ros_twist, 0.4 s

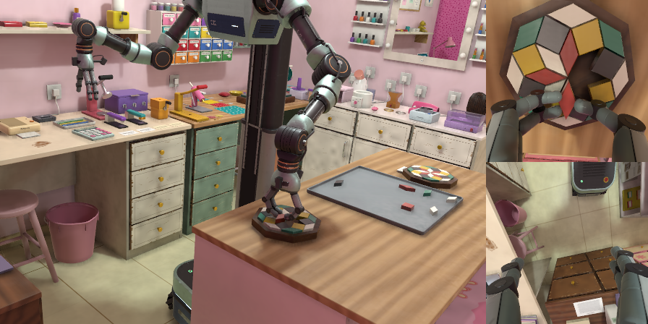R 552 -282 242, 0 0 -100, 0 100 0, 126, tips 0 -75 146, 12 74 147, -12 74 147. L 313 591 41, 0 0 -100, -21 98 0, 16, tips 0 18 130, 12 -15 131, -12 -14 131. Base. Camera 1193 1455 629, -60 -73 -33, -78 61 8

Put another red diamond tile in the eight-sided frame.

right_twist: {linear: {x: 0.000, y: 0.000, z: 0.000}, angular: {x: 0.00, y: 0.00, z: 0.00}}
right_gripper: {position: 0.126}
right_thumb: {thumb_x: 0.000, thumb_y: 0.000, thumb_z: 0.000}
right_index: {index_x: 0.000, index_y: 0.000, index_z: 0.000}
right_middle: {middle_x: 0.000, middle_y: 0.000, middle_z: 0.000}
left_twist: {linear: {x: 0.010, y: 0.000, z: -0.015}, angular: {x: 0.00, y: 0.00, z: 0.05}}
left_gripper: {position: 0.001}
left_thumb: {thumb_x: 0.000, thumb_y: 0.000, thumb_z: 0.000}
left_index: {index_x: 0.000, index_y: 0.000, index_z: 0.000}
left_middle: {middle_x: 0.000, middle_y: 0.000, middle_z: 0.000}
cmd_vel: {linear: {x: 0.000, y: 0.000}, angular: {z: 0.000}}
